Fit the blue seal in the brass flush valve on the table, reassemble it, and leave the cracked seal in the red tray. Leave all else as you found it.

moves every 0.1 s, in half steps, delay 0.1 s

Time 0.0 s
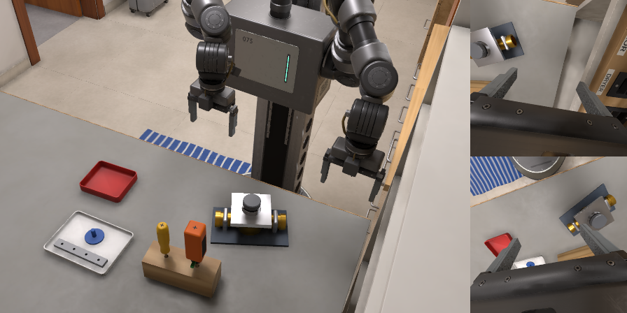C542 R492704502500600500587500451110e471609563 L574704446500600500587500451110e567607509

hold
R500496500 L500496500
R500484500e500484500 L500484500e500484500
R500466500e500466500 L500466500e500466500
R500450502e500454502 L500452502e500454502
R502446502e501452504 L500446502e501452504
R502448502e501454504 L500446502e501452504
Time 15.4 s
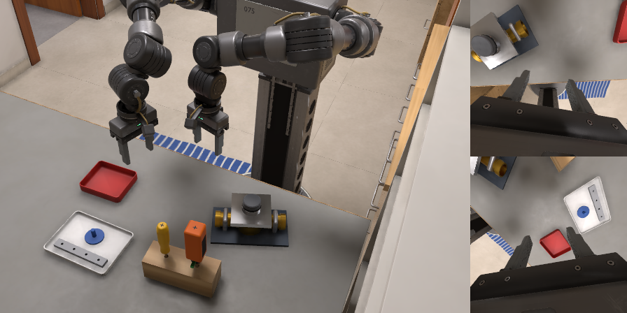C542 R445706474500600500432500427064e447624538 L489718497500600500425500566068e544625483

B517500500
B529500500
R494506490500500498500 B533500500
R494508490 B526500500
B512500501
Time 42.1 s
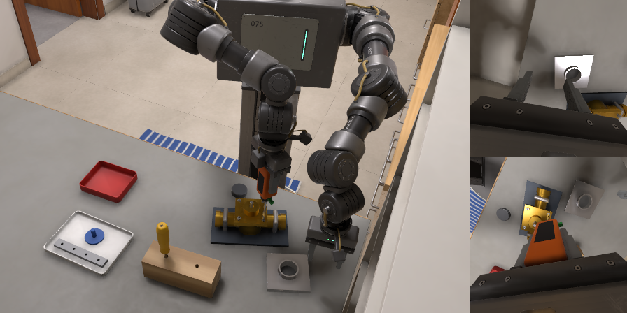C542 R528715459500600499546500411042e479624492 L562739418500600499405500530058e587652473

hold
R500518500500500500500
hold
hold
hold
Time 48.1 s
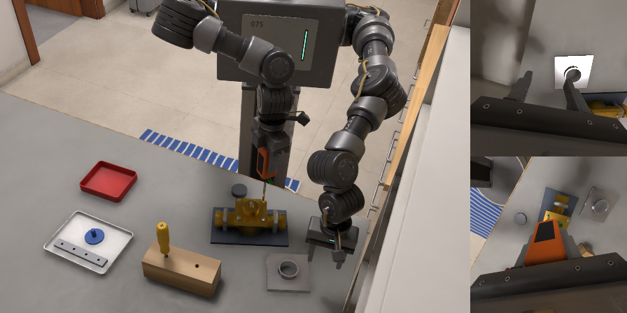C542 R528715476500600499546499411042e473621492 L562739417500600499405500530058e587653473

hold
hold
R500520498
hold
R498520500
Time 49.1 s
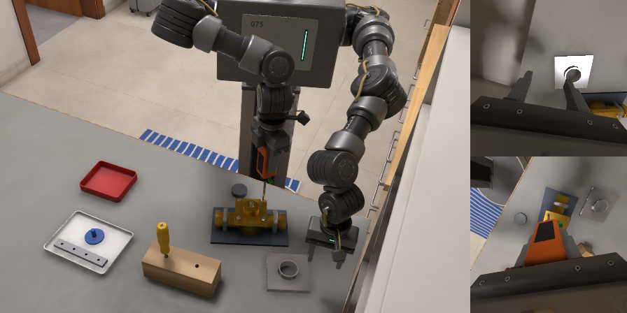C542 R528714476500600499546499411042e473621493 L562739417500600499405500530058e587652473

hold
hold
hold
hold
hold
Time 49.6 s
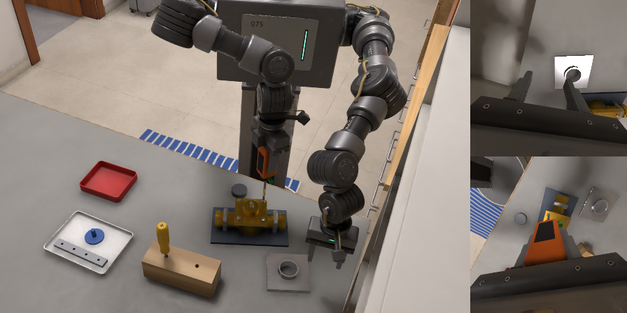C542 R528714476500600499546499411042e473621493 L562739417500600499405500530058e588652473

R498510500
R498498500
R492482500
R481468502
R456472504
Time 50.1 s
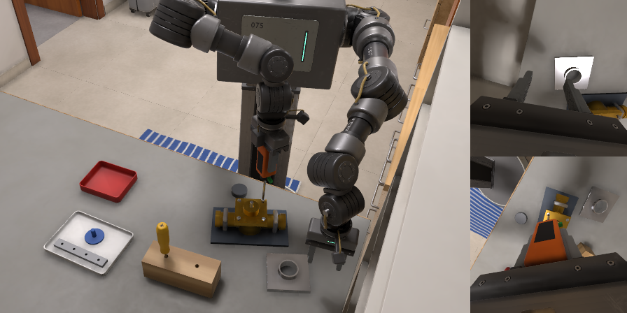C542 R527711476500600500546500411042e471619494 L562739417500600500405500530058e588652473

R435486506
R427498504
R436504500
R459512501
R481516502
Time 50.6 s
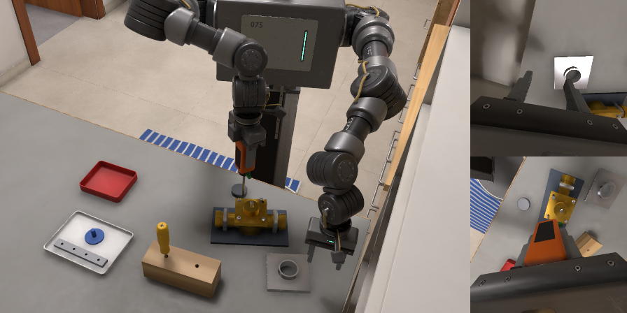C542 R512711476500600500546500411042e457618496 L562739417500600499405500530058e588652473

hold
R500502500
hold
hold
R502506500
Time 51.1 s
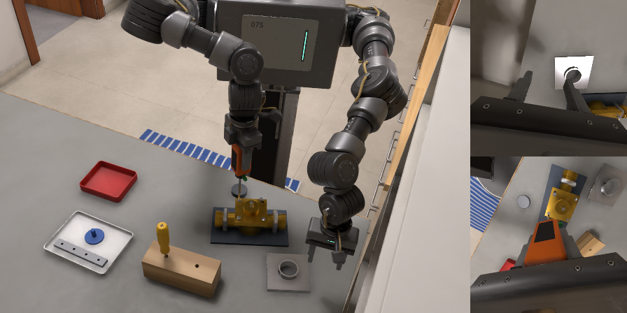C542 R511712476500600500546500411042e457619495 L562739417500600499405500530058e588652473

R502512500
R502516500
R500516500
R500518502
R500520502
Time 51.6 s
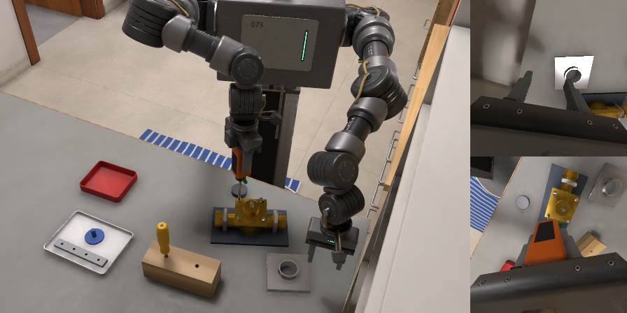C542 R511715477500600499546499411042e457621494 L562739417500600499405500530058e588652473

R500522500
hold
R498522498
hold
R498522500
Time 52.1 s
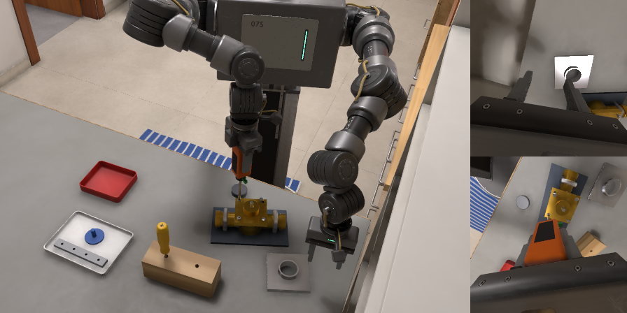C542 R511715477499600499546500411042e457621494 L562739417500600499405500530058e587653473

hold
hold
hold
hold
R498522498
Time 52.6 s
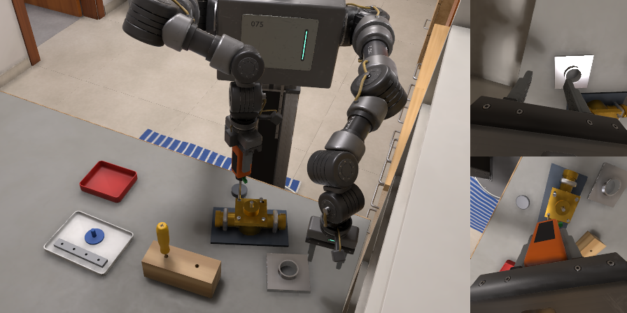C542 R511714477500600499546499411042e457621494 L562739418500600499405500530058e587653473

hold
hold
hold
hold
R498522500
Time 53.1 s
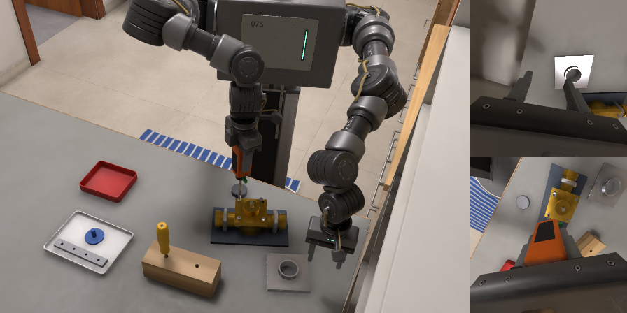C542 R511714477500600499546500411042e457621494 L562739418500600499405500530058e587652473

hold
hold
hold
hold
hold
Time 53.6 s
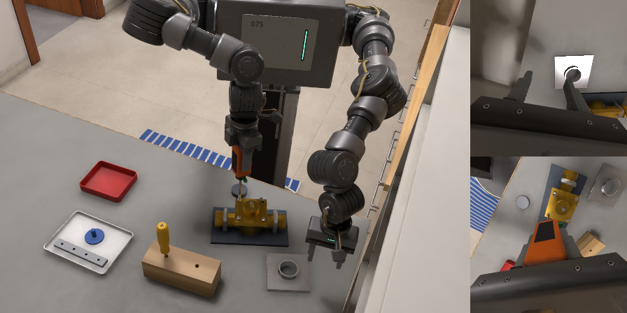C542 R511714477500600499546499411042e457621494 L562739418500600499405500530058e588652473

hold
R498524498
hold
hold
hold
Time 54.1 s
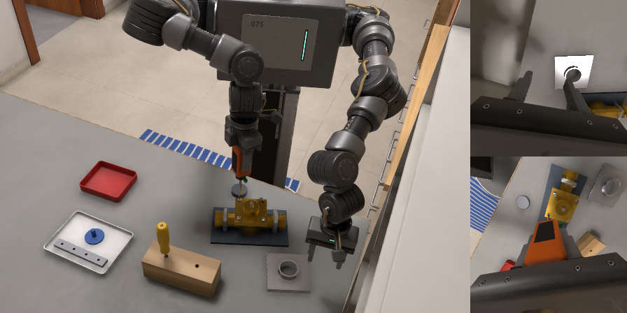C542 R511714477500600500546500411042e457621494 L562739417500600499405500530058e588652473

hold
hold
hold
hold
hold
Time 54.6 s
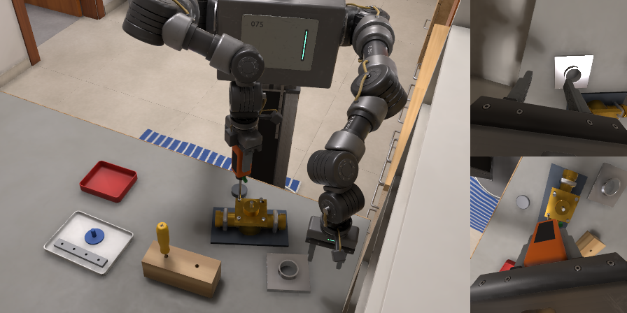C542 R511714477500600499546500411042e457621494 L562739417500600499405500530058e588652473

R498522500
R498518500
R498510500e500500500
R500502500e500494502
R500492500e499492504
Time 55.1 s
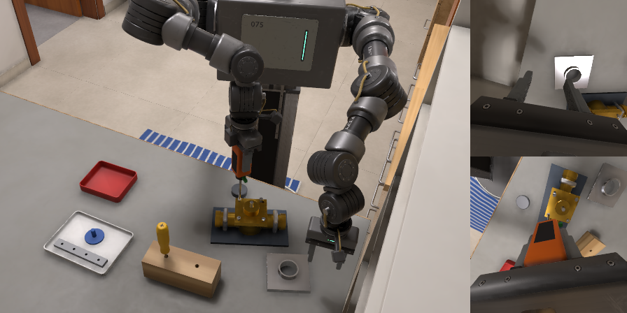C542 R511714476500600500546500411042e457620495 L562739417500600499405500530058e588652473

R500486500e497490505
R500486502e499492504
Re498494502
hold
hold
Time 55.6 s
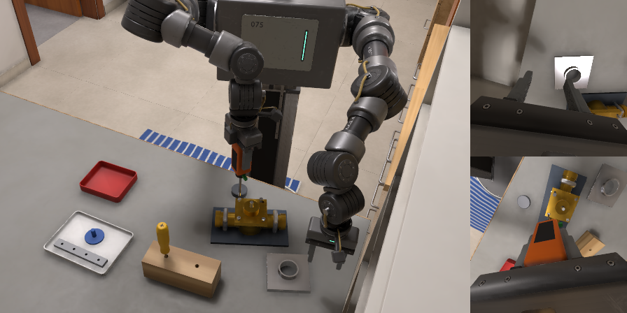C542 R511712477500600500546500411042e457619495 L562739417500600499405500530058e588652473

R500484498
R497470493500504500500 L500500502
R487462475500512500500 L491498512
R475470455500520500500 L480496526
R464484432500530500500 L463496545
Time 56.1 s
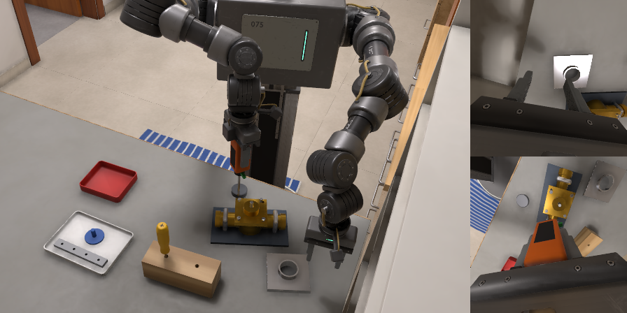C542 R508706470500600500537500407042e456616497 L559738420500600499405500530058e589651473

R456500414500536500500 L447494564
R453508407500540500500 L436492576
R453510409498540500500 L432492581
R452510411498540500500 L432492583
R453508409498540500500 L432490583
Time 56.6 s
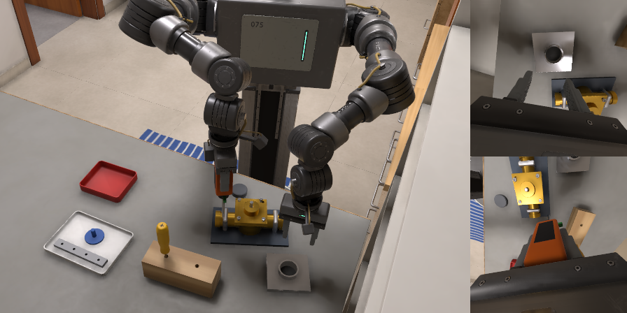C542 R497708449501600501506500400042e457622494 L544737438500600499405500530058e591647473

R453510409498540502500 L432490583
R453510407498538502500 L432492583
R456510414500536502500 L434492582e461490510
R460510421500534500500 L434492582e451476516
R477516448498524500500 L440494573e453478516
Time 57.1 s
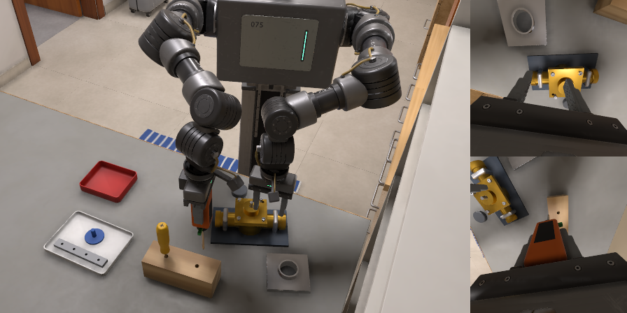C542 R485711425501600501471501404042e472633488 L525734460500600499405500530058e582643476

R490518473498512502500 L451498563
R496514491 L468508540
L485516521
L497514505
L500506502
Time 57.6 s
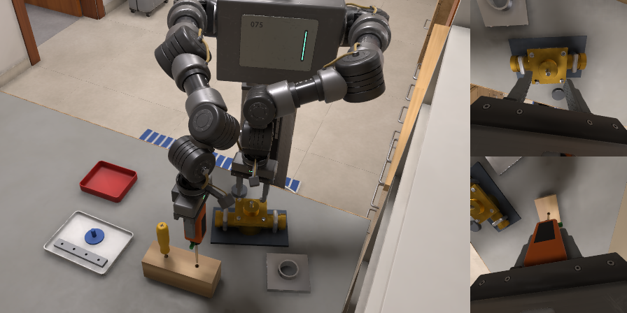C542 R484714423500600500468500405042e476638487 L520737468500600499405500530058e576644477

hold
hold
hold
hold
L502510498
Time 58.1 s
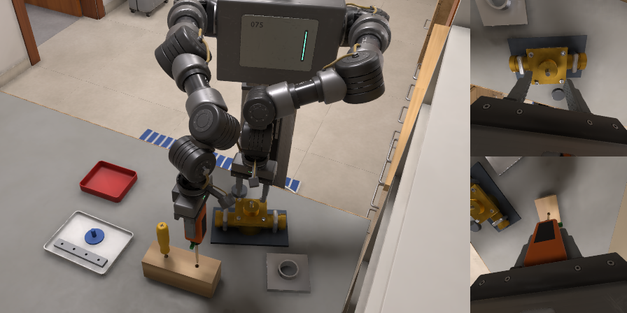C542 R484714423500600500468500405042e476638487 L519737468500600499405500530058e576644477

L502522498
L502538500
L502548502
L502544500
L500534500
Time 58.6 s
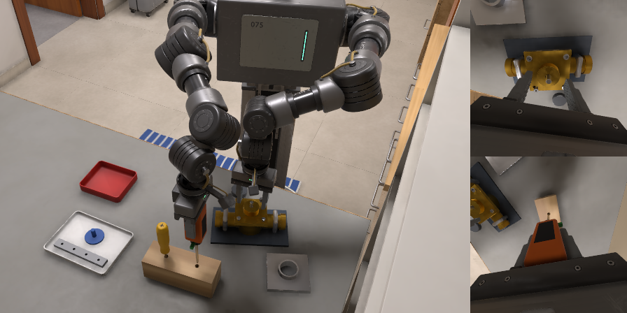C542 R484714423500600500468500405042e476638487 L520746467500600500405500530058e575651477

L500522500
L500516502500500500473
L500508500
L500504500
hold
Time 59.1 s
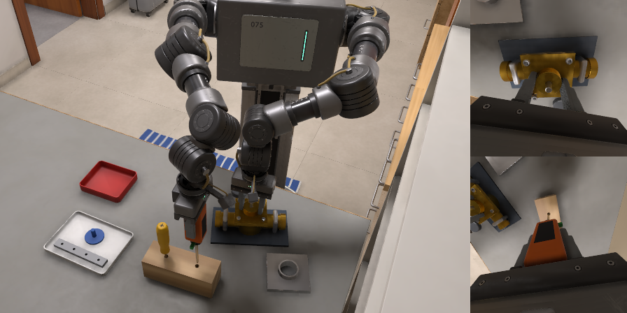C542 R484714423500600500468500405042e476638487 L520749467500600500405500530043e574653477

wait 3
L500494500
L500488500
L500482500
L502482502
L502486502
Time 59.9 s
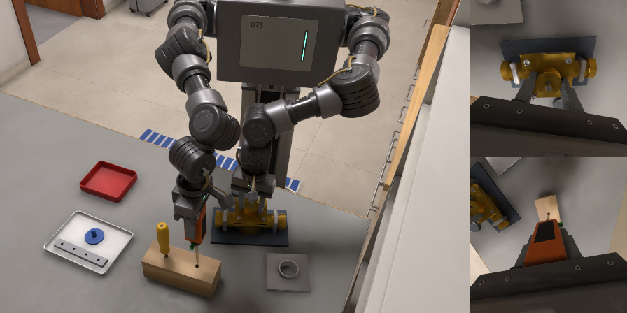C542 R484714423500600500468500405042e476638487 L520748467500600500405500530043e575652477

L500490502
hold
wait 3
L502498502
L502496502
L502496502
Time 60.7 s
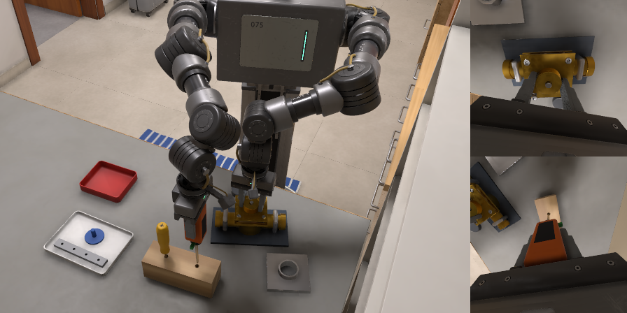C542 R484714423500600500468500405042e476638487 L520746467500600500405500530043e575651477

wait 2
L500480502
L500460502
L501436504
L500428508
L496450526
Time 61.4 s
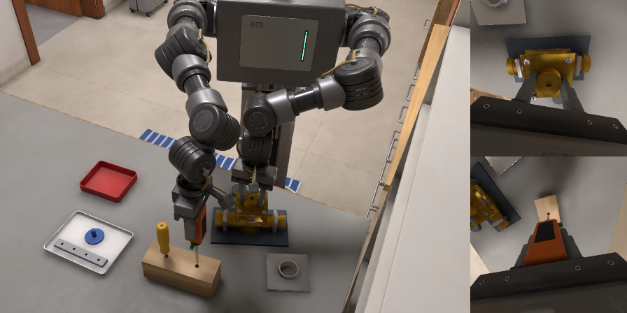C542 R484714423500600500468500405042e476638487 L520736468500600499405500530043e576644477

L491490547
L486528571e483516502
L484550589e475532502
L482560598e466544505
L484560597e459548509
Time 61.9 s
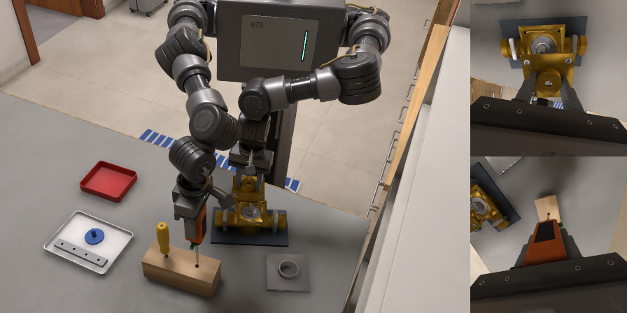C542 R484714423500600500468500405042e476638487 L516742486500600499405500530043e571649478

L486560591
L487558577
L491560547
L498558520
L499546504
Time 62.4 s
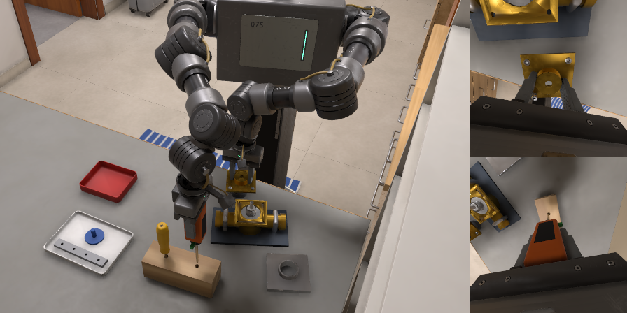C542 R484714423500600500468500405042e476638487 L513759501500600500405500530043e563662481

L502530502500500500515
L500512502
L500502502
hold
L502500500
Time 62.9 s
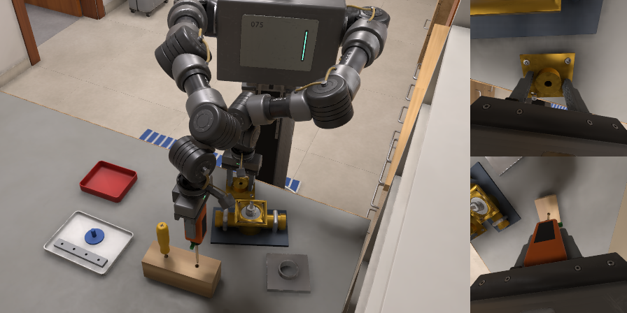C542 R484714423500600500468500405042e476638487 L513763502500600500405500530058e563665481

hold
hold
hold
L500482502
L500462498
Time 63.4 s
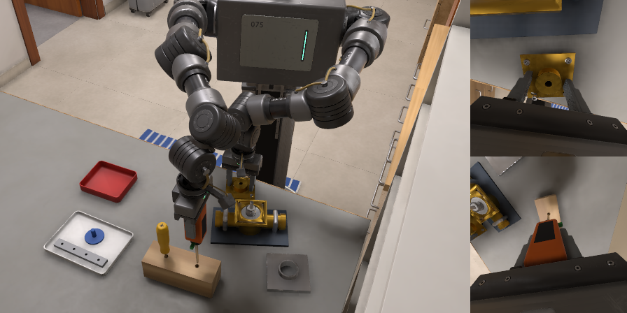C542 R484714423500600500468500405042e476638487 L513762502500600500405500530058e563664481

L504438484
L507424469
L512424439
L517436414502500500470e544444487
L519442400e543450489
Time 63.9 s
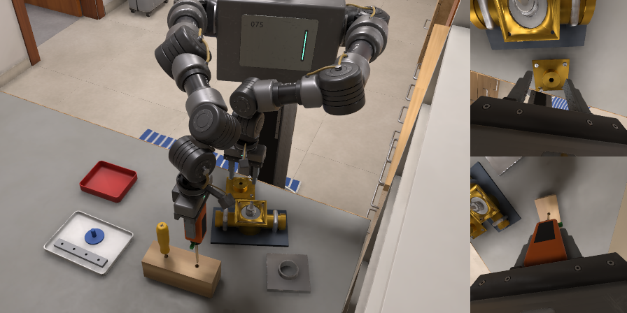C542 R484714423500600500468500405042e476638487 L516743487500600500405500530058e570651478

L519444398500500500500e536452494
L518450410
L515458423
L510482449
L504504474
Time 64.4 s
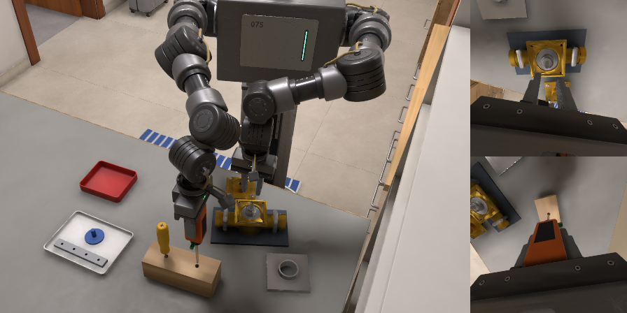C542 R484714423500600500468500405042e476638487 L520734469500600500405500530028e576642477

L501512494
hold
hold
hold
L500514500
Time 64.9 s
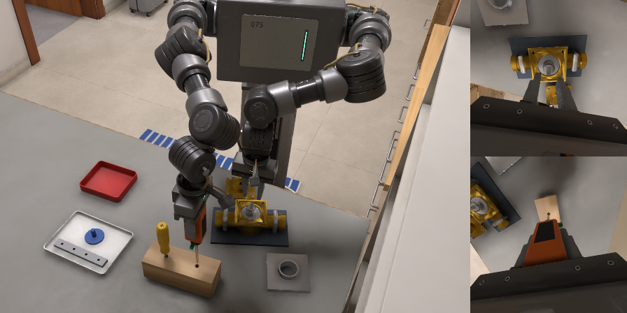C542 R484714423500600500468500405042e476638487 L520736468500600500405500530028e576643477

L500530500
L500544500
L500546500
L502536500
L502522502500500500472
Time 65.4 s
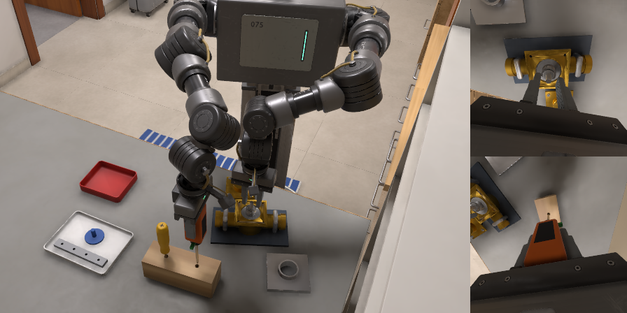C542 R484714423500600500468500405042e476638487 L520746468500600500405500530028e575650477

L500510502
L500506502
hold
hold
hold
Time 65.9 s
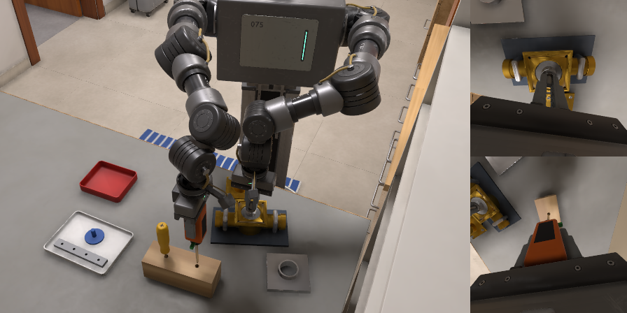C542 R484714423500600500468500405042e476638487 L520747468500600500405500530008e575651477

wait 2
R500492502 L500486500
R500488502 L502470500
R500494502 L502442498
R500504502 L506424493
L517426471
L528440449
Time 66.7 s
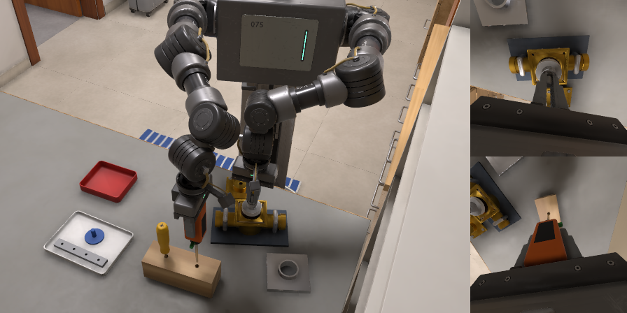C542 R484714423500600500468500405042e476638487 L521733465500600500405500530008e578642477

L539452429
R502498500 L545458420
R502498500 L548462416
L548462415498500500500
L545464420
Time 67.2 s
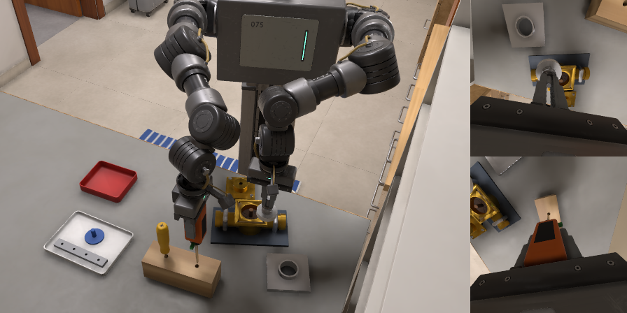C542 R484714423500600500468500405042e476638487 L533722445500600501405500530008e583636477

L542466425
L531474444
L521484464
L510492484
hold
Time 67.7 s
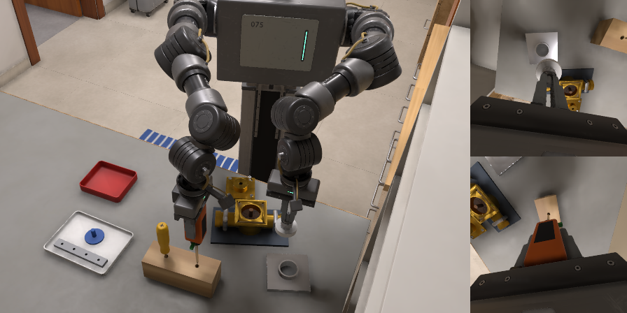C542 R484714423500600500468500405042e476638487 L540717432500600500405500530008e581634478

hold
hold
hold
R498512502
R498530502
R498550502
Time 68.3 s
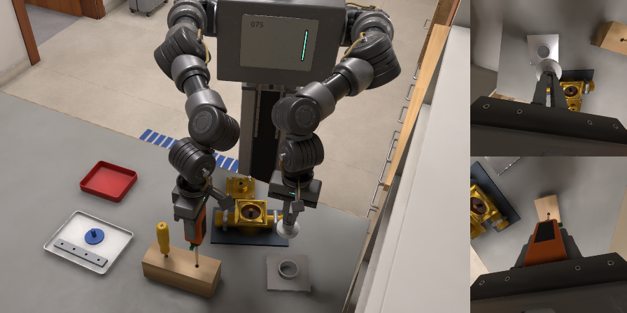C542 R484717423500600500468500405042e475640486 L540716432500600500405500530008e581634478

R498562500
R500562500
R500554500
R500538502
R500522502500500500522
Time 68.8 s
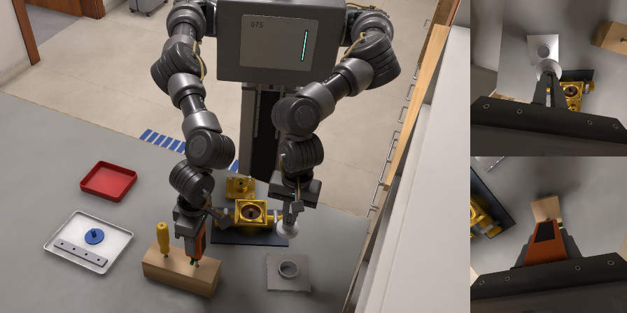C542 R484732423501600500468500405042e473648485 L540717432500600500405500530008e581634478

R500510502
hold
hold
hold
hold
R500482500
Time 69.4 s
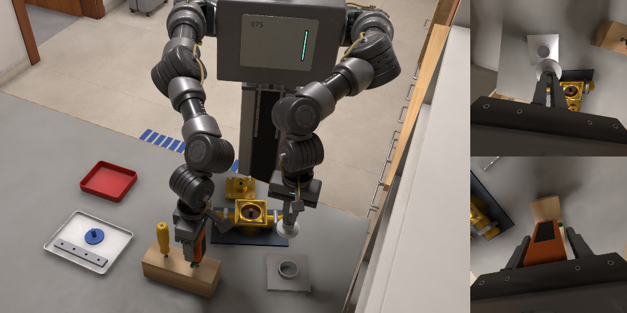C542 R484733423501600500468500405064e473649485 L540717432500600500405500530008e581634478

R500460500
R500426502
R501404504
R503394507500498500500
R505408513500496500500
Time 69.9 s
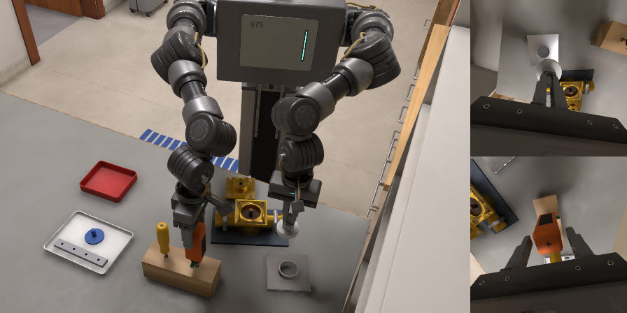C542 R484714423501600500468500405064e474637487 L540717432500600500405500530008e581634478

R507452534500488500500
R512494556500478500460
R517528580500470500500
R524544594500466500500
R535554598500462500500
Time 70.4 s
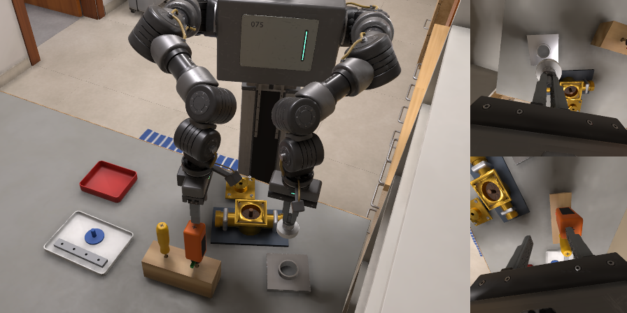C542 R488714441500600499491499400040e457628491 L539716432500600500405500530008e581634478

R548558595500460500500
R561560584502460500500
R571560576502458500500
R582560564502460500500
R589556553500462500500
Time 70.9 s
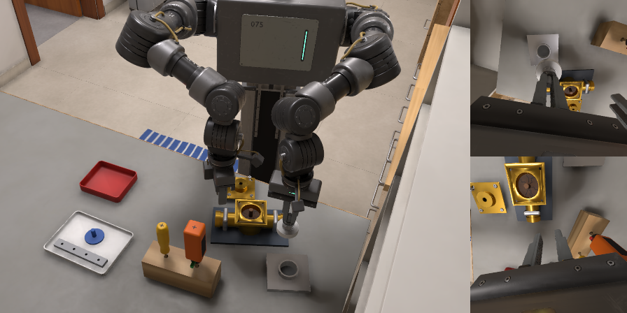C542 R505730461500600499527500404024e456633490 L540716432500600500405500530008e581634478

R590554545500464498500
R583550541500466498500
R557544527500476500500
R527536514
R507522504500496500500
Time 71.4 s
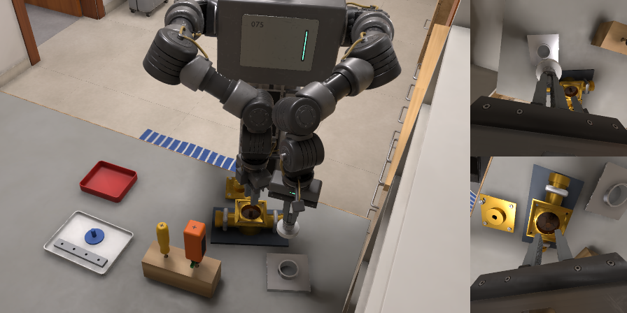C542 R520740468500600499546499411024e469641486 L540716432500600500405500530008e581634478

hold
hold
hold
hold
R500516500
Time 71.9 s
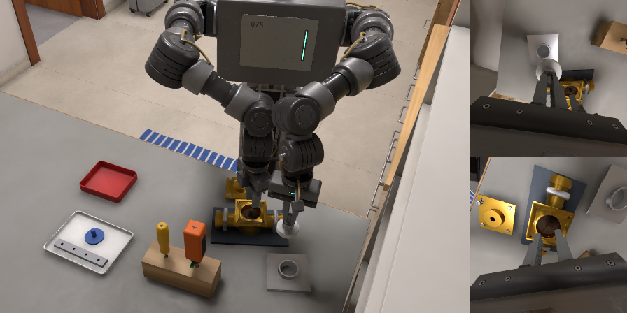C542 R520742468500600499547499412024e469642486 L540716432500600500405500530008e581634478

R498534500
R498548502
R500552500
R500542500
R500526500500500500476
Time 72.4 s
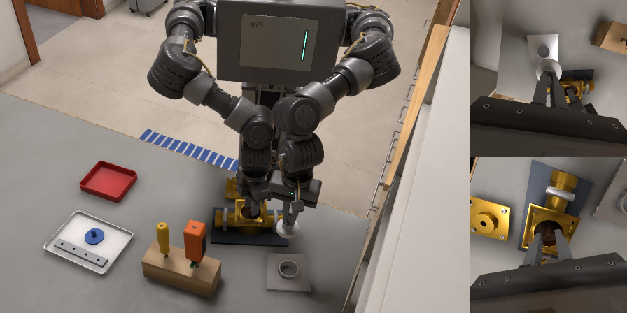C542 R520752468500600500547500412024e471650485 L540717432500600500405500530008e581634478

R500512502
R500506502
hold
hold
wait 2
R500484500
